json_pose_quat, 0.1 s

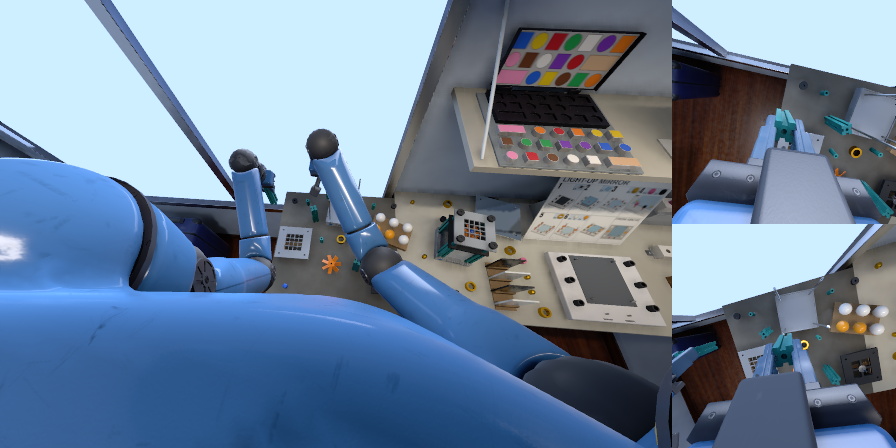R 537 169 329, 29 3 -96, 12 -99 0, 25. L 508 409 228, 28 7 -96, 23 -97 0, 25. Base. Camera 92 19 935, 43 12 -89, 28 -96 0
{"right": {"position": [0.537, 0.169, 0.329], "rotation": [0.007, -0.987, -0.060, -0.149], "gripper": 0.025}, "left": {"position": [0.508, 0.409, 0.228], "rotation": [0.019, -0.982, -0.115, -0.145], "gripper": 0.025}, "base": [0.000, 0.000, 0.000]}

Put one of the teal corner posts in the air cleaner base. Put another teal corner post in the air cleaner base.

{"right": {"position": [0.540, 0.174, 0.323], "gripper": 0.000}, "left": {"position": [0.507, 0.408, 0.229], "gripper": 0.000}}
